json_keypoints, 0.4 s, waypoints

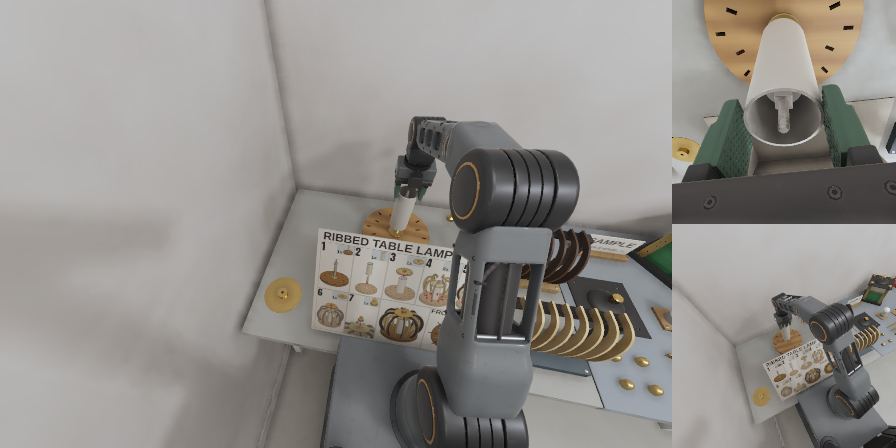R 566 63 216, 0 0 -100, 2 -100 0, 55. Base. Camera 14 179 737, 61 10 -79, 17 -99 0
{"arm": {"points": [566.2, 63.0, 335.9, 565.5, 100.5, 215.9, 567.3, 25.3, 216.0]}, "base": [0.0, 0.0, 0.000]}

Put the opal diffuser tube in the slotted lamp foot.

{"arm": {"points": [564.7, 62.8, 310.3, 564.2, 97.4, 190.3, 565.9, 28.2, 190.3]}}
